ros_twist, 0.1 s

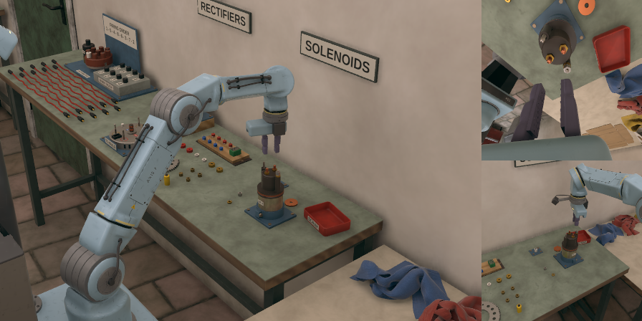R 658 74 225, 0 0 -100, 92 -39 0, 22. Camera -399 -1164 1080, 53 70 -48, 79 -61 -1

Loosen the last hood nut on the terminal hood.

twist: {linear: {x: 0.017, y: -0.046, z: -0.120}, angular: {x: 0.01, y: 0.01, z: -0.31}}
gripper: {position: 0.022}
